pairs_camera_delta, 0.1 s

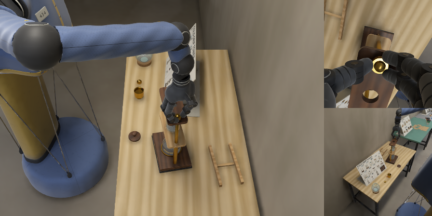R 63 26 1384, -1 65 76, -93 27 -24, 13, tips 0 -19 175, 15 16 177, -15 18 178. Base. Camera 1421, 1 -66 -75

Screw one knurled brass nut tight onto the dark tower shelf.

position x=+0 y=+0 z=+0 rotation rx=-0.1 ry=+15.4 rz=+17.8 grip=-13 thumb thumb_x=+0 thumb_y=+9 thumb_z=-4 index index_x=+0 index_y=-8 index_z=-3 middle middle_x=+0 middle_y=-9 middle_z=-3 | base forward=+0 left=+0 turn_left=+0.0
